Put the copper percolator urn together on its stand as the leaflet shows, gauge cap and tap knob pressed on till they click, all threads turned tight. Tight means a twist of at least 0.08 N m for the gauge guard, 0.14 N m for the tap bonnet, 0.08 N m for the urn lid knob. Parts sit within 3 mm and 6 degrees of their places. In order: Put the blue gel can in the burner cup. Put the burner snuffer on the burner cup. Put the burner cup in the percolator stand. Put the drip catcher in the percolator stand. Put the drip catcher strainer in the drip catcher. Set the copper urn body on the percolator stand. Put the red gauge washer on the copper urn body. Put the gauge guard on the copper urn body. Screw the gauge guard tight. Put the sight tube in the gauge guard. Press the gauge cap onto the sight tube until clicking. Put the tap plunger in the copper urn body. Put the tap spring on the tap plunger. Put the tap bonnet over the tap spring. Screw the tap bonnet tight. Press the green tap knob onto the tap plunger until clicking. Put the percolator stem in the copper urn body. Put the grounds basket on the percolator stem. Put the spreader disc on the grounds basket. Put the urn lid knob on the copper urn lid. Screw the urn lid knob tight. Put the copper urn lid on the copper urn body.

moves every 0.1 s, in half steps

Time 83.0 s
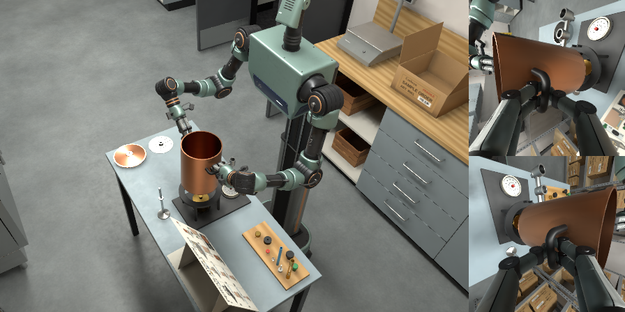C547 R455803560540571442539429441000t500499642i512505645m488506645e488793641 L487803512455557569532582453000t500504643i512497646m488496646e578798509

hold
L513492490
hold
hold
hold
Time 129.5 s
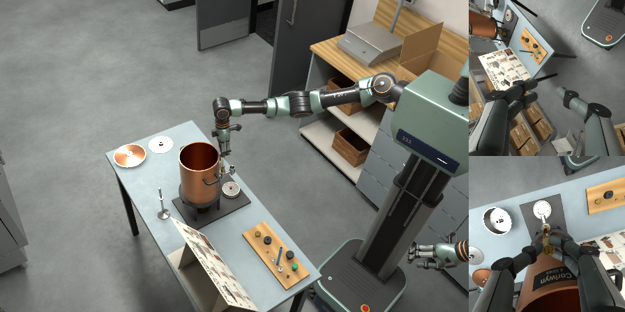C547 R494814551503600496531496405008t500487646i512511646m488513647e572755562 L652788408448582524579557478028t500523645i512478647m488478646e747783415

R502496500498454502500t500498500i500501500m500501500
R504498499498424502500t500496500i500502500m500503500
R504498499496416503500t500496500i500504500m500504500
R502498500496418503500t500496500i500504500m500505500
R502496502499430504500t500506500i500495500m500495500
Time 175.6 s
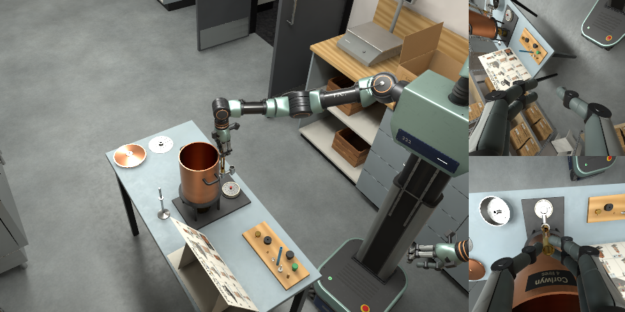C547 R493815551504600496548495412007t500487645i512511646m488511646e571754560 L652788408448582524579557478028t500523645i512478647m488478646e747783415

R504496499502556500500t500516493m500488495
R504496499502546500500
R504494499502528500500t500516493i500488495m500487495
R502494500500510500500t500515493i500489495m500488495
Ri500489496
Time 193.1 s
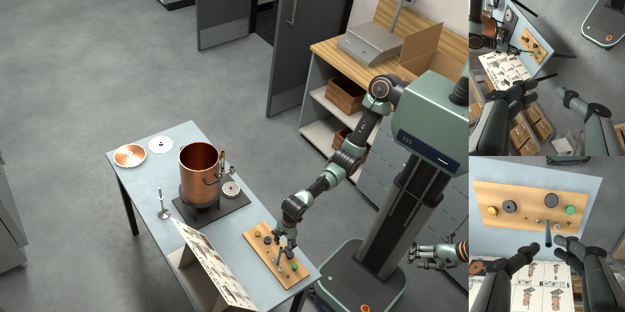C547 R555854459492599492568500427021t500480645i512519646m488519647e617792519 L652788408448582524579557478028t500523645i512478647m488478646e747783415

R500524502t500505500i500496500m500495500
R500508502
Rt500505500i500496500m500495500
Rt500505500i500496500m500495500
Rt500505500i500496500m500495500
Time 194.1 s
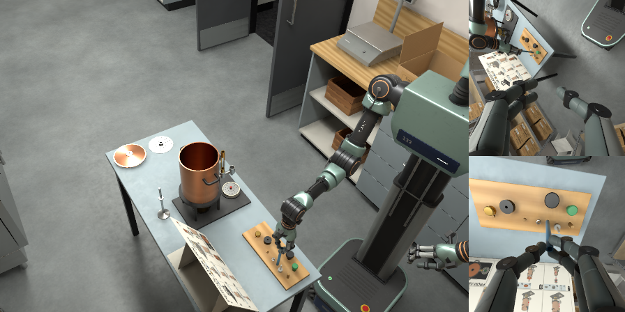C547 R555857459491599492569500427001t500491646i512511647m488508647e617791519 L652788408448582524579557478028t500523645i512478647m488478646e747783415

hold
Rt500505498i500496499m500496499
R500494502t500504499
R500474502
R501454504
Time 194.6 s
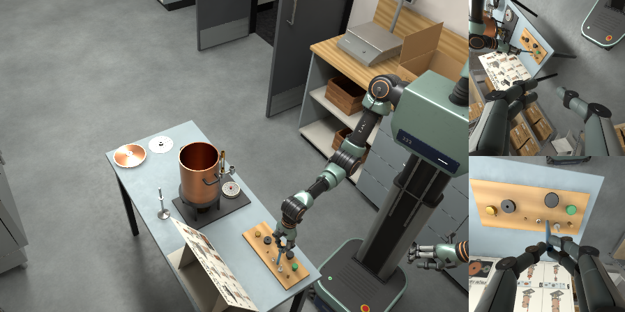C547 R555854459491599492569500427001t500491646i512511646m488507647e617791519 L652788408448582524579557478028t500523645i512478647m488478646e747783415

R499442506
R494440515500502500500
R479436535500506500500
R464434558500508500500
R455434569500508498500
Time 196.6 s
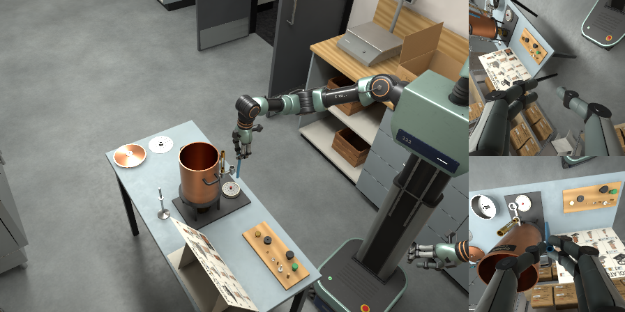C547 R509790528491599493548498412000t500492646i512510646m488507647e578761572 L652788408448582524579557478028t500523645i512478647m488478646e747783415

R452444577500508500500
R452446577502510502500
R452454577502510502500
R452460577500508502500
R463478564500508500500
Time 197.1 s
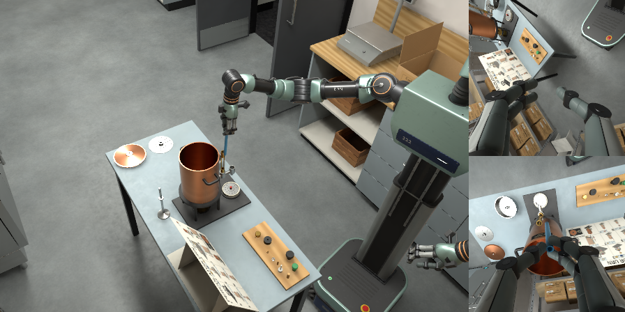C547 R496778548491599494541498409000t500492646i512510646m488507647e573749575 L652788408448582524579557478028t500523645i512478647m488478646e747783415

R474494544
R489500522
R499498506502502502500
hold
hold
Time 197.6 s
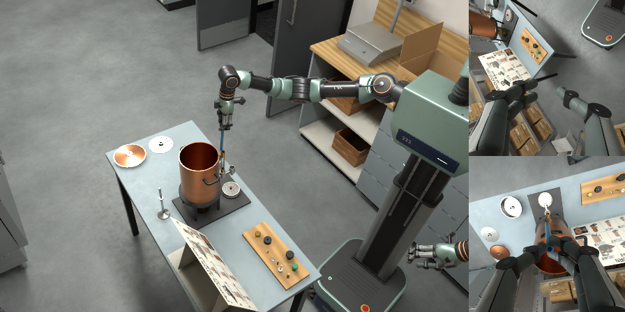C547 R493778552491599495539499408000t500492646i512510646m488507647e572747573 L652788408448582524579557478028t500523645i512478647m488478646e747783415

hold
hold
R506498499
hold
hold
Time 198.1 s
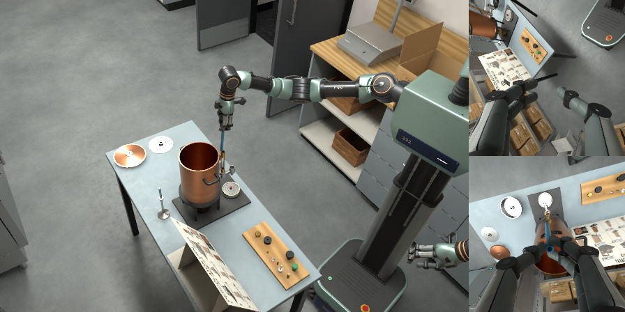C547 R493778552490599495539499408000t500492646i512510646m488507647e572747574 L652788408448582524579557478028t500523645i512478647m488478646e747783415

hold
R504498499499500496500
R504500497499500492500
R503500495
hold
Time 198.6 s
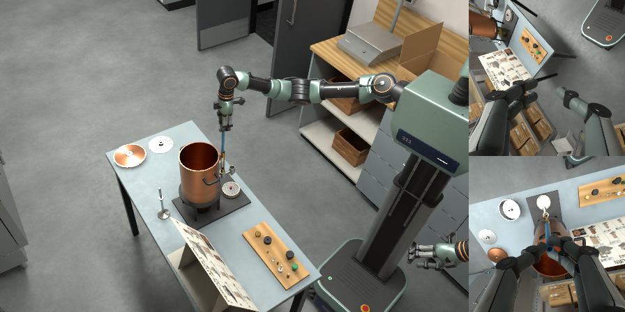C547 R493779552494600494539497408000t500492646i512510646m488507647e571746571 L652788408448582524579557478028t500523645i512478647m488478646e747783415

hold
hold
hold
hold
R504500501
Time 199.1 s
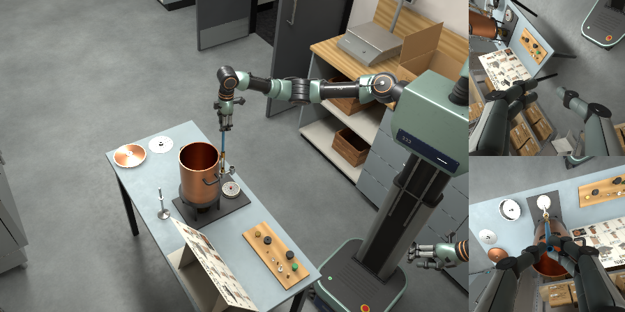C547 R493779552494600494539497408000t500492646i512510646m488507647e571746571 L652788408448582524579557478028t500523645i512478647m488478646e747783415

R504502501
R504502501
R504502499
R504502499
R504502499
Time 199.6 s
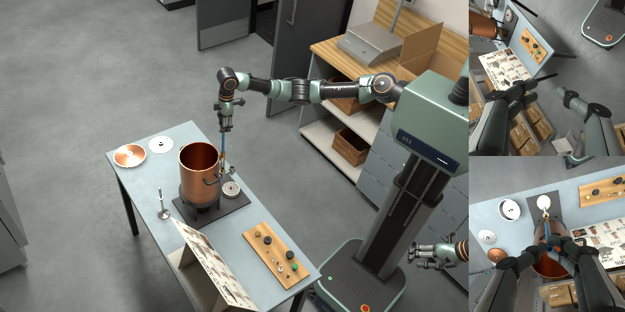C547 R493780552494600494539497408000t500492646i512510646m488507647e571747571 L652788408448582524579557478028t500523645i512478647m488478646e747783415

R504502501
R504504501
R504504501
R504504499
R504502499
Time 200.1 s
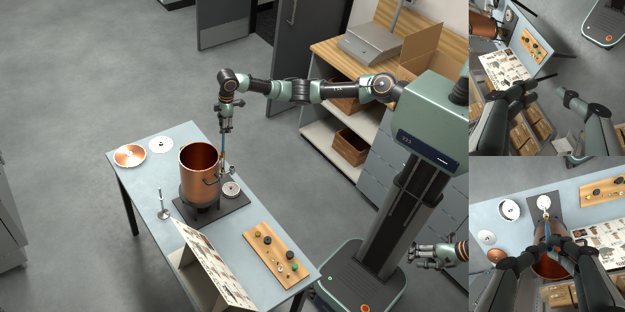C547 R493782552494600494539497408000t500492646i512510646m488507647e571748572 L652788408448582524579557478028t500523645i512478647m488478646e747783415

hold
hold
hold
R504520501
R504544501
R502556500
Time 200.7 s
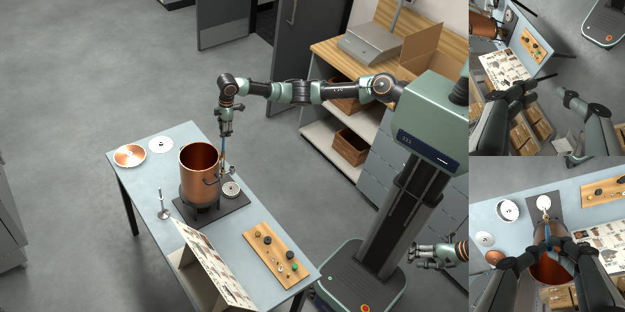C547 R494788552494600494539497408000t500492646i512510646m488507647e572749572 L652788408448582524579557478028t500523645i512478647m488478646e747783415

R502556500
R504558499
R504558499
R504552501
R504544501
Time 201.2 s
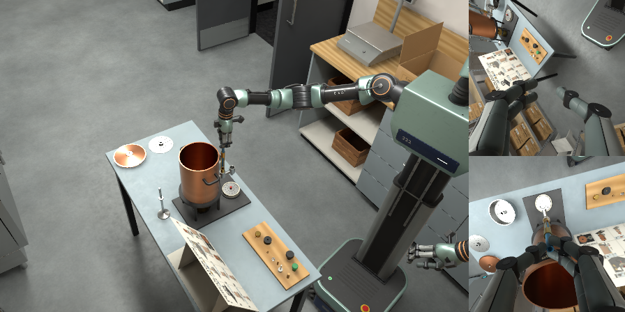C547 R493803552494600494539497408000t500492646i512510646m488507647e574754572 L652788408448582524579557478028t500523645i512478647m488478646e747783415

R504526501
hold
hold
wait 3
R502500500498498500500
R502502500498494500500
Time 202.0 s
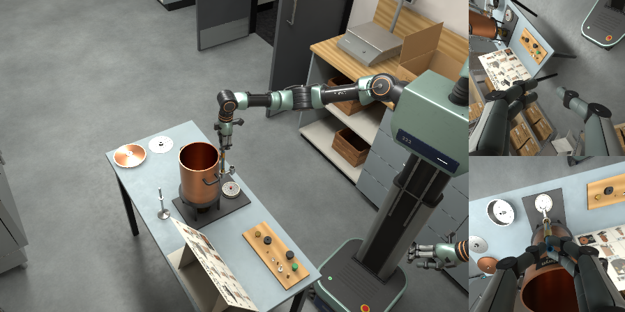C547 R493807552494600494540497408000t500492646i512510646m488507647e575756571 L652788408448582524579557478028t500523645i512478647m488478646e747783415

R502504500500490500500
R502506500500486500500
R502506500500482500500
R504506499500482500500
R504510499500482500500
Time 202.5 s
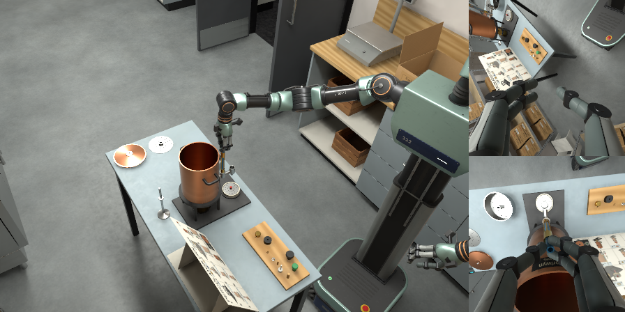C547 R493808552495600493551497414000t500492645i512510646m488507646e574756570 L652788408448582524579557478028t500523645i512478647m488478646e747783415

R502498502500502500500
R502494502500508500500
hold
hold
hold
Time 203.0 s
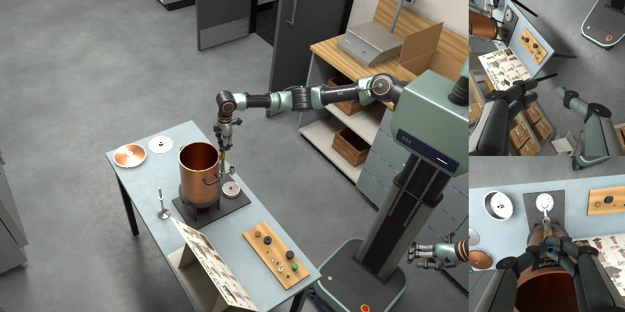C547 R493808552495600493551497414000t500492645i512510646m488507646e575756570 L652788408448582524579557478028t500523645i512478647m488478646e747783415

hold
R504498499500498500500m500498499
R504498499t500500499i500501500m500501500
R504496499500498500500t500495500i500504500m500506500
Rt500492500i500505500m500508500
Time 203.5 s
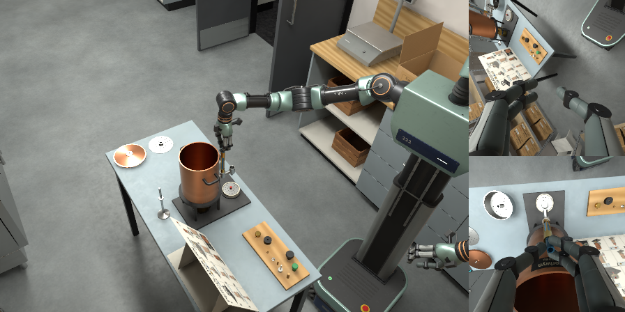C547 R493808552495600493552497415003t500490645i512511646m488509646e574756570 L652788408448582524579557478028t500523645i512478647m488478646e747783415

Rt500492500i500505500m500508500
Rt500495500m500507500
Rt500498500m500503500
R504498501
Rm500499500
hold
R504498499i500499500
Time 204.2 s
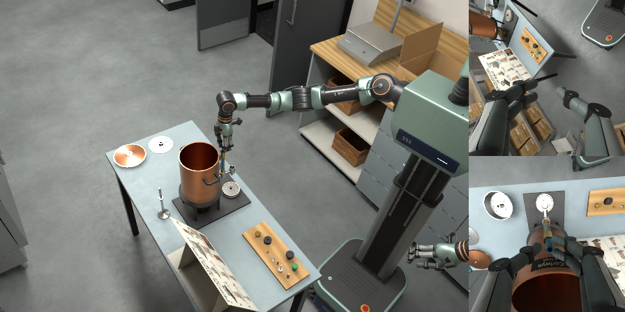C547 R493808552495600493552497415015t500483645i512516646m488515646e575756570 L652788408448582524579557478028t500523645i512478647m488478646e747783415

R507498495
R511498492
R509498495
R508498497
R506498497
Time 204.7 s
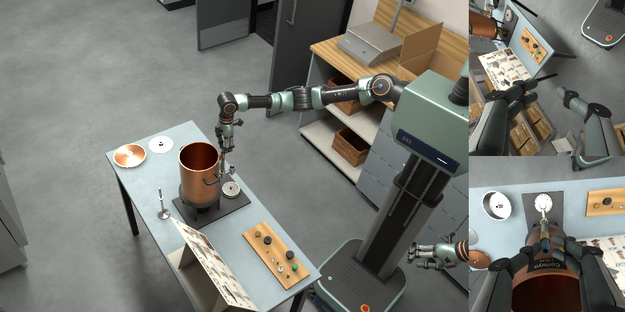C547 R495808550495600493552497415014t500483645i512515646m488515646e575757571 L652788408448582524579557478028t500523645i512478647m488478646e747783415

R506498497
Rt500501500
hold
R504496499
Rt500502500
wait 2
R493496497
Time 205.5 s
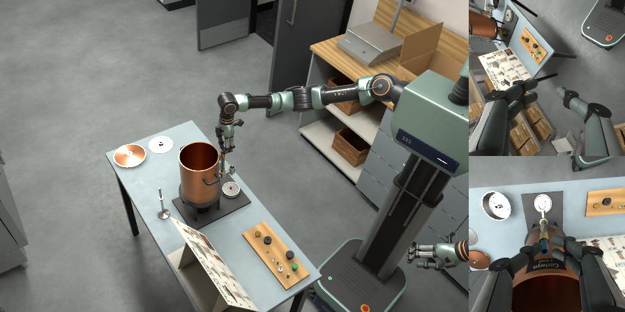C547 R495808550495600493552497415015t500483646i512515646m488515646e575757571 L652788408448582524579557478028t500523645i512478647m488478646e747783415

R483496494500502500500t500502499
R483496494t500502499
Rt500500499
R501498504t500499500
R501498508
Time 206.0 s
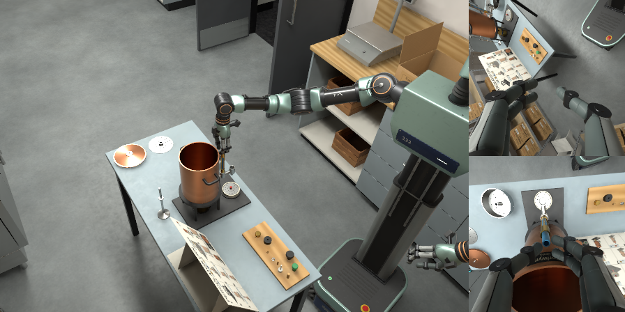C547 R491808549495600493552497415013t500485645i512515646m488515646e573755566 L652788408448582524579557478028t500523645i512478647m488478646e747783415

hold
hold
hold
R515498504500502502500
R525498507
